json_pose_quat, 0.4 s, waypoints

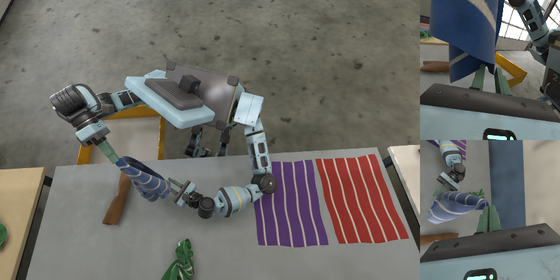R 567 -73 1350, 42 67 -61, 52 38 77, 2. L 510 0 979, -23 -97 -6, -97 23 0, 22. Base. Camera 707 327 2000, -41 -20 -89, -34 94 -5
{"right": {"position": [0.567, -0.073, 1.350], "rotation": [0.068, 0.349, 0.827, 0.436], "gripper": 0.002}, "left": {"position": [0.510, 0.000, 0.979], "rotation": [0.539, 0.452, -0.570, 0.424], "gripper": 0.022}, "base": [0.000, 0.000, 0.000]}

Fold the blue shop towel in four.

{"right": {"position": [0.567, -0.074, 1.350], "rotation": [0.070, 0.351, 0.826, 0.436], "gripper": 0.000}, "left": {"position": [0.509, -0.001, 0.981], "rotation": [0.539, 0.453, -0.570, 0.424], "gripper": 0.007}, "base": [0.000, -0.001, -0.001]}
